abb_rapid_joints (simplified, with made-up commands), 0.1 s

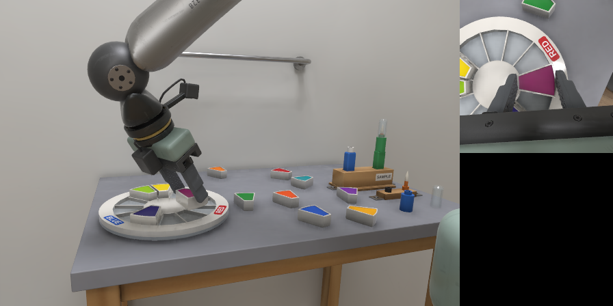R joints -29 57 36 89 118 -75 152, 446 361 843, 27 -46 -85, -86 -50 0, 50. Torso joints 521. Camera -70 452 1009, 94 -30 -19, -30 -95 2
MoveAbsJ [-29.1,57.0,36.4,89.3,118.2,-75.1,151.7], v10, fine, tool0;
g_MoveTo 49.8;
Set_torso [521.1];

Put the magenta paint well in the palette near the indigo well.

MoveAbsJ [-29.1,57.1,36.3,89.4,118.0,-74.9,151.7], v10, fine, tool0;
g_MoveTo 39.8;
